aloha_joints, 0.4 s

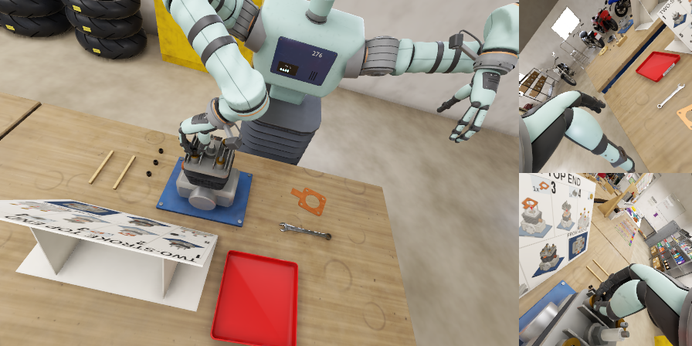R joints 126 52 -116 96 -118 117 -71, 514 -224 227, 0 2 -100, -2 -100 -2, 5, tips 12 30 104, 20 49 105, 4 48 105. L joints 137 112 -89 127 -111 101 -167, 390 330 397, 0 0 -100, -100 0 0, 81, tips 13 10 103, 18 -89 104, 3 -90 105. Torso joints 209. Base. Camera 868 -106 665, -60 8 -79, -14 97 20
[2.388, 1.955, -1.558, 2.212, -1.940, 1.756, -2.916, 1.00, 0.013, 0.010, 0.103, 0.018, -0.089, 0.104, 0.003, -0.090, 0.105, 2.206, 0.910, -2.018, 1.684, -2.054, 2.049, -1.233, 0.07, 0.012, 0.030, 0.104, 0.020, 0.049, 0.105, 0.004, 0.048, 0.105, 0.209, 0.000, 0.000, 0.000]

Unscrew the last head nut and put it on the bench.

[2.386, 1.953, -1.560, 2.211, -1.941, 1.753, -2.916, 1.00, 0.013, 0.010, 0.103, 0.018, -0.089, 0.104, 0.003, -0.090, 0.105, 2.229, 1.159, -1.999, 2.007, -2.226, 1.588, -1.635, 0.00, 0.012, 0.040, 0.101, 0.019, 0.044, 0.104, 0.005, 0.043, 0.103, 0.209, 0.000, 0.000, 0.000]
